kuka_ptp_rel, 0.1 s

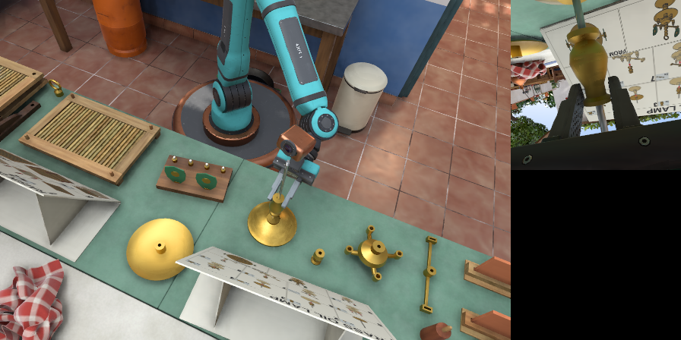R joints -47 0 123 -88 51 115, 631 351 132, 92 -16 -37, 17 99 0, 28. Camera 1095 395 890, -56 -14 -81, -34 94 8

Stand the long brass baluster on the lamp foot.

PTP_REL {A1 0.00, A2 0.54, A3 0.41, A4 -0.78, A5 0.00, A6 1.24}
GRIP(25.8)
